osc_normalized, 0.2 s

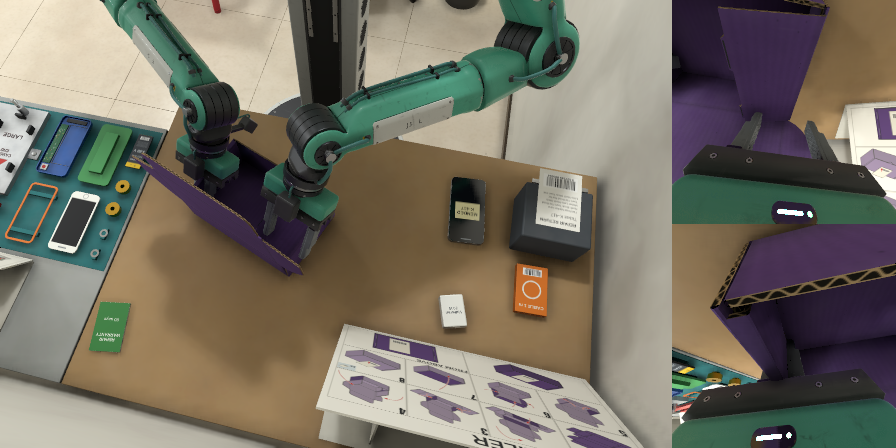R 475 -74 20, 44 -14 -89, 31 95 0, 9. L 543 130 113, 47 -15 -87, 31 95 0, 64. Base. Camera 790 302 876, -36 -12 -93, -28 96 -2

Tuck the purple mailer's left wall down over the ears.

[0.000, 0.000, 0.000, 0.000, 0.000, 0.000, 1.00, -0.023, -0.057, -0.141, 0.001, -0.001, 0.005, -0.22, 0.000, 0.000, 0.000]
